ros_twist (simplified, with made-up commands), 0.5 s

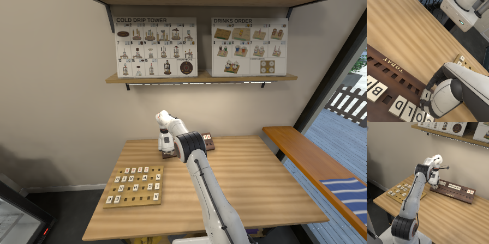R 724 209 68, 40 7 -92, -90 -15 -40, 18, tips 21 40 176, 22 94 178, 9 64 89, -14 61 80, -31 59 73. Base. Camera 31 151 805, 82 -6 -57, -7 -100 0

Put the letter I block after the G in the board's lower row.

twist: {linear: {x: 0.000, y: -0.001, z: -0.001}, angular: {x: 0.00, y: 0.00, z: 0.00}}
gripper: {position: 0.022}
thumb: {thumb_x: -0.003, thumb_y: -0.027, thumb_z: 0.005}
index: {index_x: -0.003, index_y: 0.026, index_z: 0.005}
middle: {middle_x: 0.000, middle_y: 0.000, middle_z: 0.000}
ring: {ring_x: 0.000, ring_y: 0.000, ring_z: 0.000}
little: {little_x: 0.000, little_y: 0.000, little_z: 0.000}
cmd_vel: {linear: {x: 0.000, y: 0.000}, angular: {z: 0.000}}
